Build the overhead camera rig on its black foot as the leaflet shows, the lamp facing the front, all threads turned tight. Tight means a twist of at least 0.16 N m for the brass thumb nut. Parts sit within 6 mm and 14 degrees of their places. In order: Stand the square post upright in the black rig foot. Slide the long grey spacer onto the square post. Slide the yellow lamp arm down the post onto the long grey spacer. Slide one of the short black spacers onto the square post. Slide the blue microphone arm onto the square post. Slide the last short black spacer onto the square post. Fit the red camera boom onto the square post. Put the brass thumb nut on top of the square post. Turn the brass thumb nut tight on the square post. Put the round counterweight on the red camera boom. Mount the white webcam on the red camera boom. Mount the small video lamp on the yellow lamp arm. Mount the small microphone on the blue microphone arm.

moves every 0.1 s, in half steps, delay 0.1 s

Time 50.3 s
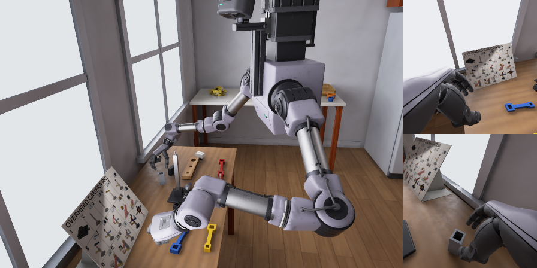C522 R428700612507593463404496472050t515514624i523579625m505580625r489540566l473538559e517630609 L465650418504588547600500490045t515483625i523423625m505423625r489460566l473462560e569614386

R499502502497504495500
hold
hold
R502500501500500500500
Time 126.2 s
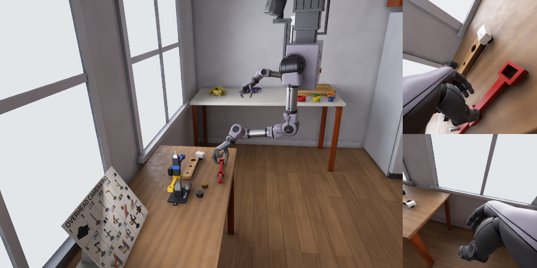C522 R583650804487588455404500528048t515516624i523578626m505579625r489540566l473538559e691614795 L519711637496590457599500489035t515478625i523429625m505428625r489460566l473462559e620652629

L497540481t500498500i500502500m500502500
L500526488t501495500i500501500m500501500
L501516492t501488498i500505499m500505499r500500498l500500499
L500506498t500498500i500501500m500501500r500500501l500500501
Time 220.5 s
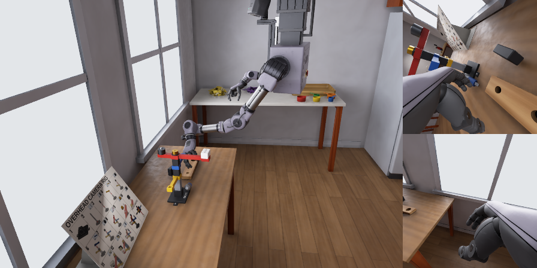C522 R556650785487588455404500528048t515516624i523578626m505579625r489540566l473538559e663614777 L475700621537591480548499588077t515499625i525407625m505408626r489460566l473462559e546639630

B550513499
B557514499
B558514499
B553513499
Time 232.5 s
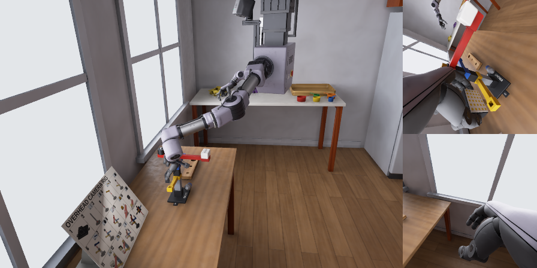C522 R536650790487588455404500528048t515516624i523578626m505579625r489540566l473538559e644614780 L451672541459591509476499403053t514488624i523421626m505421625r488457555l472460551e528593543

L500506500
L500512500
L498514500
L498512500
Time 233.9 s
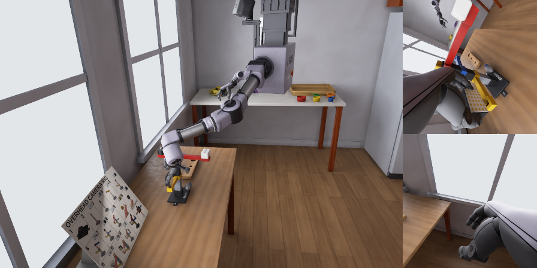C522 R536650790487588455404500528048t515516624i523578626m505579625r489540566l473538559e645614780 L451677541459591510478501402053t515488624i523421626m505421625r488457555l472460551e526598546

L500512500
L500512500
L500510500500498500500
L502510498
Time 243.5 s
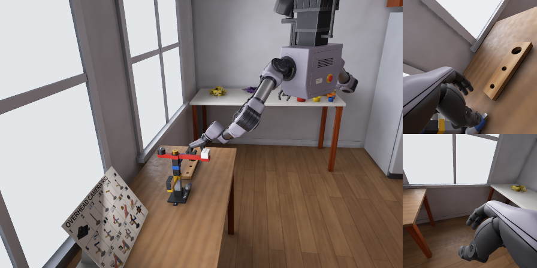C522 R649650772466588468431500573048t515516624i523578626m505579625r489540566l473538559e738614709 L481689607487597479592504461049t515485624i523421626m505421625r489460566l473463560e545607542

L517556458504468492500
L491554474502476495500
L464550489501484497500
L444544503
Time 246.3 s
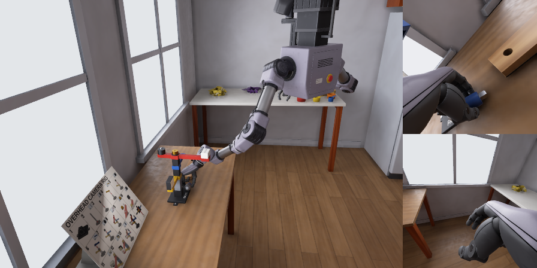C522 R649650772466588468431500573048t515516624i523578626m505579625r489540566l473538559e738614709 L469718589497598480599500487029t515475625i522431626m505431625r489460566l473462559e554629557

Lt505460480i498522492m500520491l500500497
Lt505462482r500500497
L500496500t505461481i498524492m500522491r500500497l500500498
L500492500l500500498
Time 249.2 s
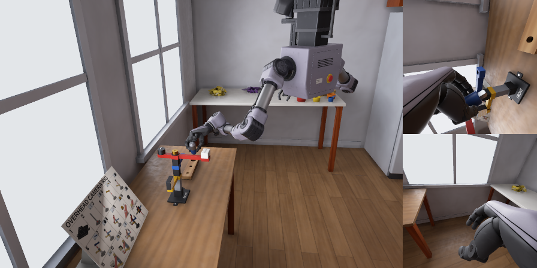C522 R649650772466588468431500573048t515516624i523578626m505579625r489540566l473538559e738614709 L478662592478555420597501474024t515471624i522432625m505432625r488457556l472460551e550623553

L448490533461506510500
L456508533463506509500
L466526529469506507500t505465485i498520493m500518493
L478534523476506504500
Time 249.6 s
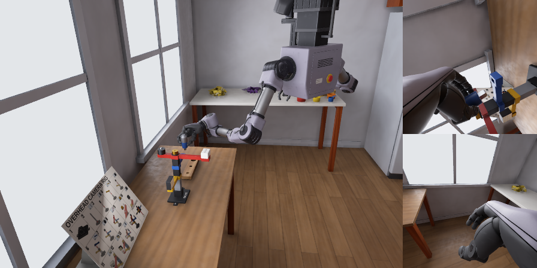C522 R649650772466588468431500573048t515516624i523578626m505579625r489540566l473538559e738614709 L467657598473530408596499471024t515471624i522432625m505432625r488457556l472460551e552637571

L488532513486504503500
L496522506494502502500
L498510501498502501500
hold
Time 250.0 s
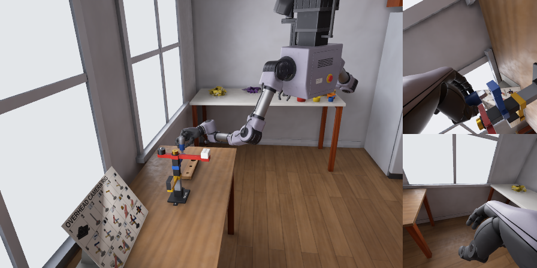C522 R649650772466588468431500573048t515516624i523578626m505579625r489540566l473538559e738614709 L463663601470518406595498469024t515471624i522432625m505432625r488457556l472460551e554641580

L500502500t504466485
hold
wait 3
L499502498499504498500
L499506496498508494500
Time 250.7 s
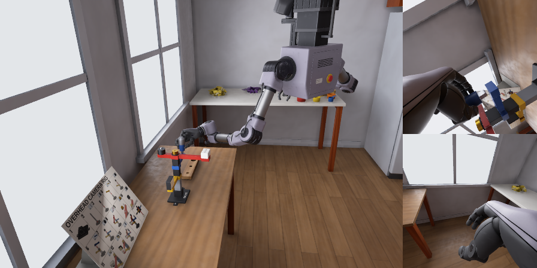C522 R649650772466588468431500573048t515516624i523578626m505579625r489540566l473538559e738614709 L463663601469518406595498468024t515472624i522432625m505432625r488457556l472460551e554641580

L499510496
L499510498
L500510500
L500510500
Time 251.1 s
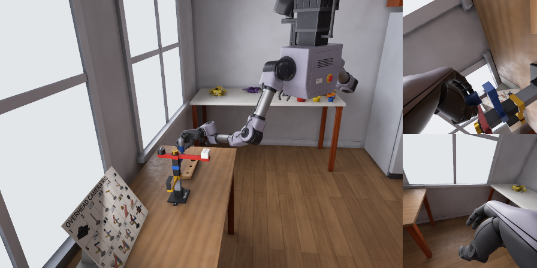C522 R649650772466588468431500573048t515516624i523578626m505579625r489540566l473538559e738614709 L463665601467518407594495465024t515472624i522432625m505432625r488457556l472460551e555641578

L500510500
L500510500
L498510501
L496510501500498500500
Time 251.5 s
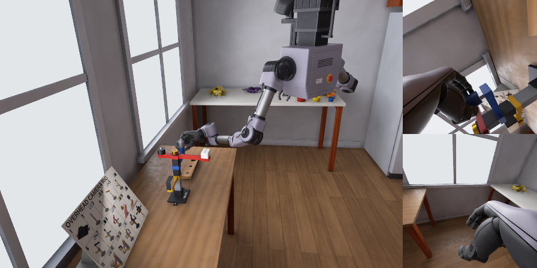C522 R649650772466588468431500573048t515516624i523578626m505579625r489540566l473538559e738614709 L463667601467518407594495465024t515472624i522432625m505432625r488457556l472460551e555641579

L496508501
L498508501500498500500
L498510501
L498510501
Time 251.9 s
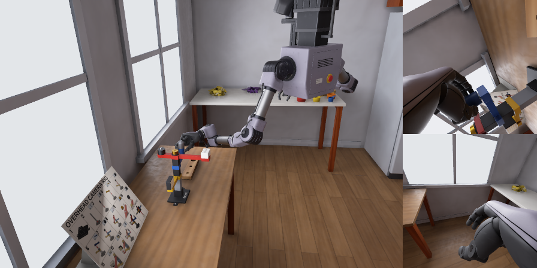C522 R649650772466588468431500573048t515516624i523578626m505579625r489540566l473538559e738614709 L463669601468518407594495466024t515472624i522432625m505432625r488457556l472460551e555642581

hold
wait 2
Lt504471489i499517495m500515494
Lt501487497i499507499m500507498
Lt500501500i500499500m500500501
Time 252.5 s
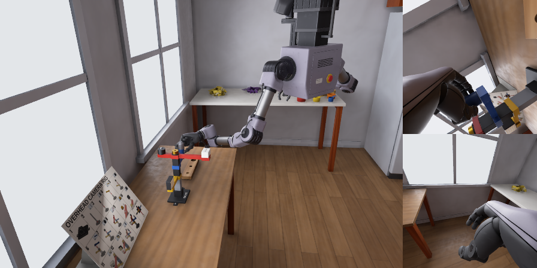C522 R649650772466588468431500573048t515516624i523578626m505579625r489540566l473538559e738614709 L462670601468518407594495466025t515472624i522432625m505432625r488457556l472460551e555642582

Lm500499500
L501502497i500499500
Lt500500499i500499500m500499500
Lt500501500i500498500m500498500
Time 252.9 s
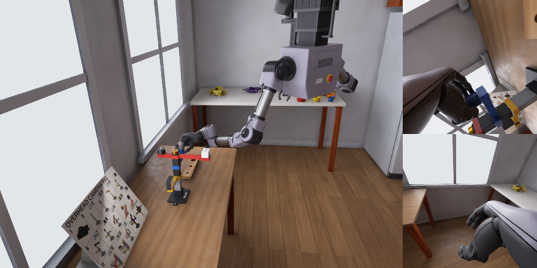C522 R649650772466588468431500573048t515516624i523578626m505579625r489540566l473538559e738614709 L462670601468518407594495466029t515474624i522431625m505431625r488457556l472460551e555642582

Lt500504500i500496500m500495500
Lm500497500
Lt500504500i500499500m500499500r500501503l500501502
Lr500501505l500501504
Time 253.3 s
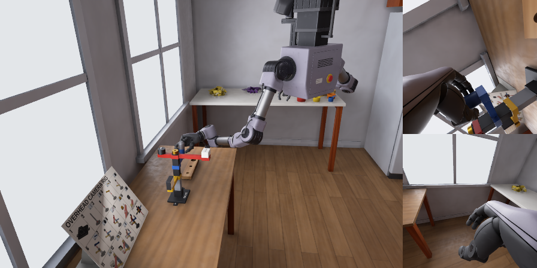C522 R649650772466588468431500573048t515516624i523578626m505579625r489540566l473538559e738614709 L463671601468518407594495467035t514477624i523427626m505427625r488457556l472460551e555642582

L500498506t500505501i500497500m500497500r500501505l501502505
L504496516t501505501i500496500m500495500r500501506l500501505
L510494533r500501505l500501504
L516494550r500501504l500500503
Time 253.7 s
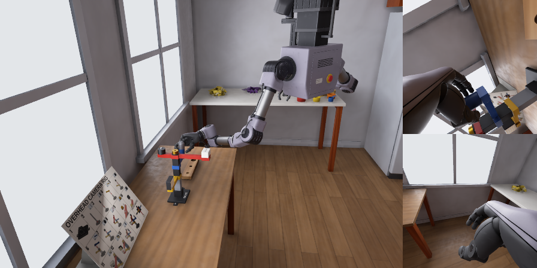C522 R649650772466588468431500573048t515516624i523578626m505579625r489540566l473538559e738614709 L463670602468518407594495466042t515482625i523425626m505425625r488459562l473462556e556643583

L517494566r500501502
L520496580
L520496584
L518498585
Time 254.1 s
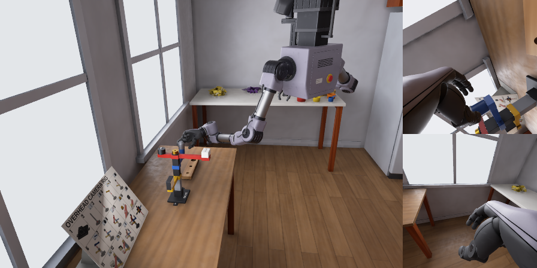C522 R649650772466588468431500573048t515516624i523578626m505579625r489540566l473538559e738614709 L466669615468518407594495467046t515483625i523423626m505422625r489460566l473462559e558646594

L512500568
L508500546
L504500522
hold
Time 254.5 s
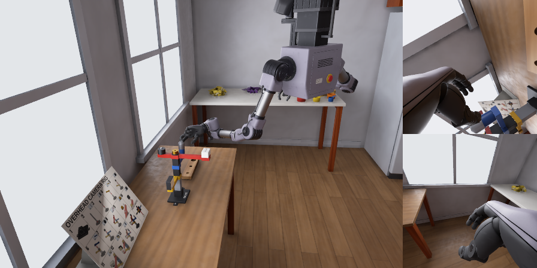C522 R649650772466588468431500573048t515516624i523578626m505579625r489540566l473538559e738614709 L469669629468518407594495467046t515483625i523423626m505422625r489460566l473462559e560647607

hold
hold
L499496503504502499500t500502500i500498500m500499500
L495490508507504495500t500505500i501494500m500495500
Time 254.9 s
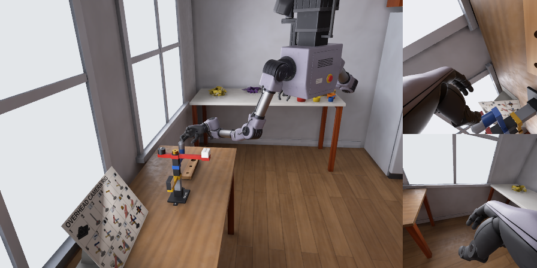C522 R649650772466588468431500573048t515516624i523578626m505579625r489540566l473538559e738614709 L469669630468518407594495466046t515483625i523423626m505422625r489460566l473462559e560647608

L488482515514510491500t500507500i501493500m500494500
L482474521518514485500
L479468525523518481500i500498500
L478466527525518480500
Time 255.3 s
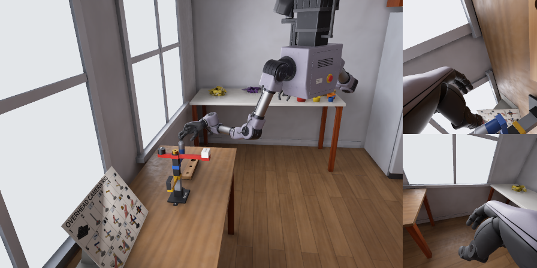C522 R649650772466588468431500573048t515516624i523578626m505579625r489540566l473538559e738614709 L467665634463530412591491459059t515490625i524416626m505417625r489460566l473462559e559647606

L476464528527520482500
L477464530527520482500
L474462528529520479500
L474462528529520479500
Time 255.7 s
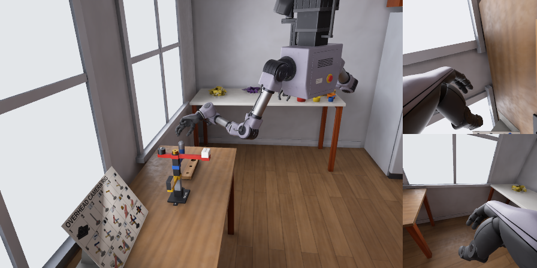C522 R649650772466588468431500573048t515516624i523578626m505579625r489540566l473538559e738614709 L461659640457551425582489445059t515490625i524416626m505416625r489460566l473462559e554645603

L474464528527520480500
L476466528527520480500
L474466528527520480500
L473464527529520479500
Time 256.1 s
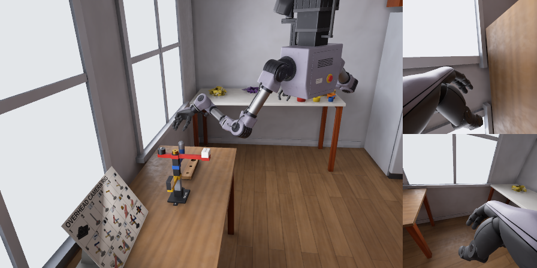C522 R650650772466588468431500573048t515516624i523578626m505579625r489540566l473538559e738614709 L456652647456570443572489431059t515490625i524416626m505416625r489460566l473462559e544640599

L473466527529520479500
L475468526527520480500
L477470525526518482500
L478472523524516483500
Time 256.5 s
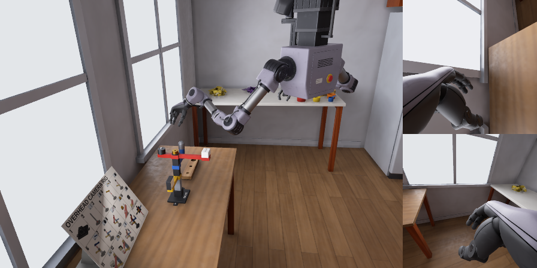C522 R649650772466588468431500573048t515516624i523578626m505579625r489540566l473538559e738614709 L451646653461585464560494420059t515490625i524416626m505416625r489460566l473462559e533631592

L483480517519512487500
L489486510512508491500
hold
L499498503
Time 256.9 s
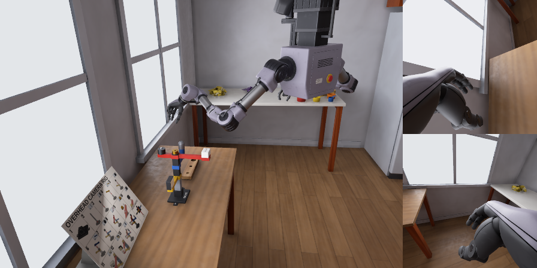C522 R649650772466588468431500573048t515516624i523578626m505579625r489540566l473538559e738614709 L448642656466591476553498416059t515490625i524416626m505416625r489460566l473462559e526623588

hold
hold
B500501501
B496505510
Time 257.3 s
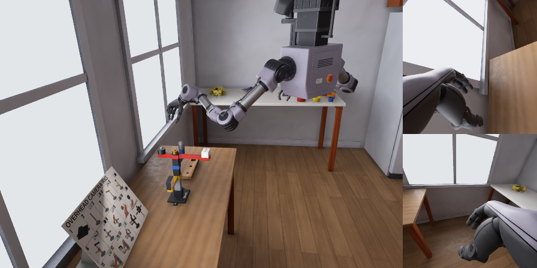C522 R649650772466588468431500573048t515516624i523578626m505579625r489540566l473538559e738614709 L448642657466591477553499416059t515490625i524416626m505416625r489460566l473462559e525623588

B489513527
B481522546
B475528559
B472531565
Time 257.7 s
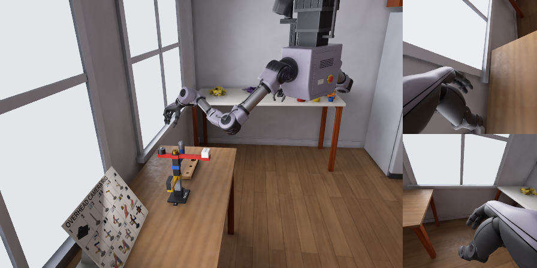C522 R635650765469588465425500566048t515516624i523578626m505579625r489540566l473538559e731614710 L444642632468591474561499421059t515490625i524416626m505416625r489460566l473462559e527623575

B473530563
B478525553
B485517537
B493508517
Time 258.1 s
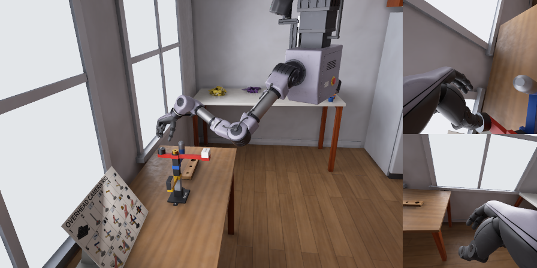C522 R608650746475588460415500553048t515516624i523578626m505579625r489540566l473538559e711614709 L442642584472591469573499432059t515490625i524416626m505416625r489460566l473462559e534623540

hold
hold
hold
hold
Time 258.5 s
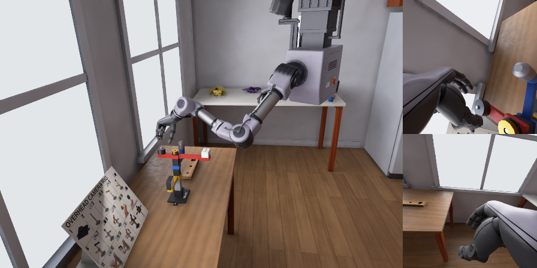C522 R606650745476588460414500552048t515516624i523578626m505579625r489540566l473538559e708614708 L443642580473591468574499433059t515491625i524416626m505416625r489460566l473462559e536623534

hold
hold
L498508498
L494518494
L489534489
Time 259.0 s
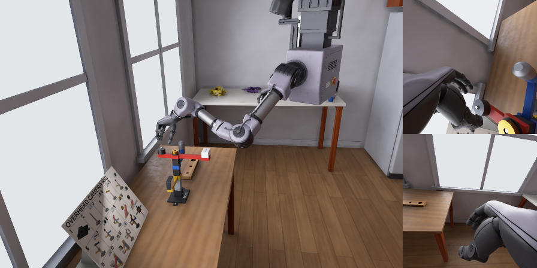C522 R606650745476588460414500552048t515516624i523578626m505579625r489540566l473538559e708614708 L443643580473591468574499433059t515491625i524416626m505416625r489460566l473462559e536623534

L485544485
L485548485
L487540487
L491528491
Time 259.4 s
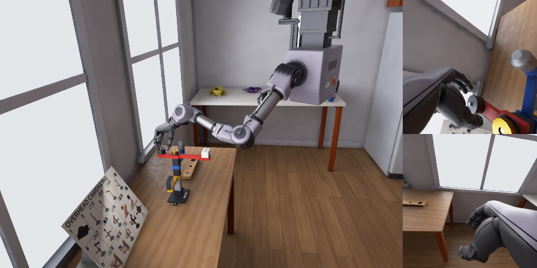C522 R606650745476588460414500552048t515516624i523578626m505579625r489540566l473538559e708614708 L440652577473591468574498433059t515491625i524416626m505416625r489460566l473462559e537625535

L496516494
hold
L500502498
Lt500499500i500501500m500502500
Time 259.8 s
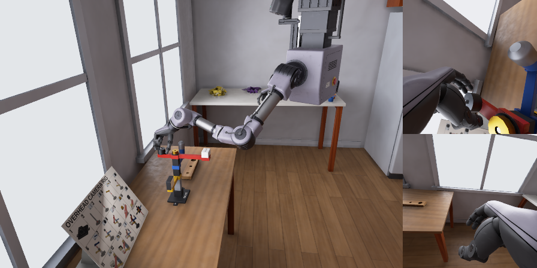C522 R606650745476588460414500552048t515516624i523578626m505579625r489540566l473538559e708614708 L439655576473591468574499433059t515491625i524416626m505416625r489460566l473462559e538626535

L500500500t500496500i500504500m500505500
Lt500493500i499508500m500509500
Lt500490500i499510500m500511500
Lt500490500i499511500m500511500
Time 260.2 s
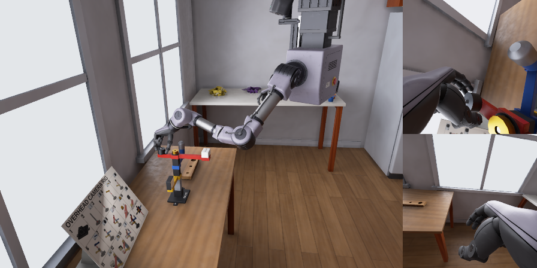C522 R606650745476588460414500552048t515516624i523578626m505579625r489540566l473538559e708614708 L439655576473591468574499433049t515486625i523422626m505423625r489460566l473462559e538626535

Lt500490500i499506500m500505500
Lt500496500i500505500m500501500
Lt500494498i500504499m500504498
Lt501482495i499510497m500511496r500500498l500500498
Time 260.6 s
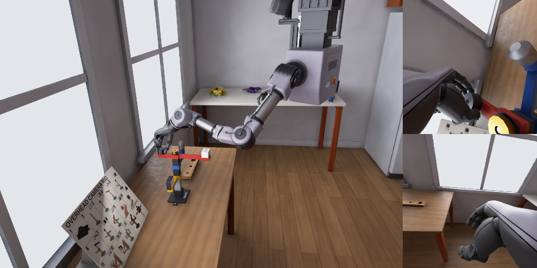C522 R606650745476588460414500552048t515516624i523578626m505579625r489540566l473538559e708614708 L439655576473591468574499433035t515479625i523429626m505429626r489460566l473462559e538626535

Lt502473491i499514496m500515494r500500497
Lt502474492m500513495l500500497
L500500498t503474492i499514496m500514495r500500497
Lt503475493m500513496r500500497l500500498
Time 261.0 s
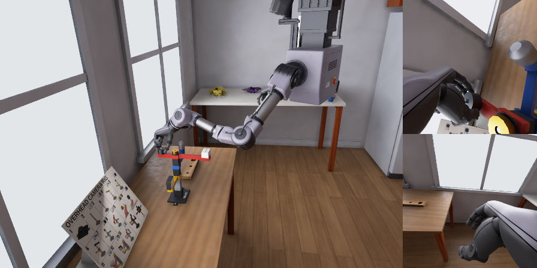C522 R606650745476588460414500552048t515516624i523578626m505579625r489540566l473538559e708614708 L439655576473591468574499433031t515477624i522431625m505431625r489460563l473462557e538626535

L498498496t503476493i499513497l500500498
Lt502478494i499512497m500512496r500500497l500500498
Lt502481495i499510498m500510497l500499498
Lt502483496i499509498m500509497r500499497l500499498
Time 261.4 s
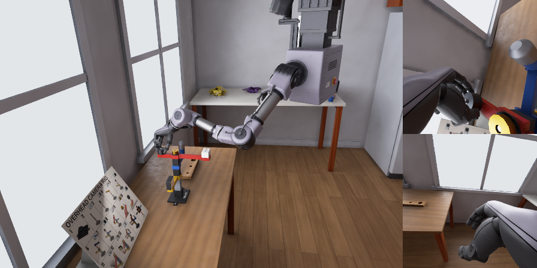C522 R606650745476588460414500552048t515516624i523578626m505579625r489540566l473538559e708614708 L439655575473591468574499433031t515477624i522431625m505431625r489460559l473462554e538625535

Lt501485496i499508498m500508497l500499498
L500500498t501487497m500508498l500499498
Lt501490498i500506499m500506499r500499499
Lt500496500i500502500m500502500r500500501l500500501
Lt500499500i500499500m500499500
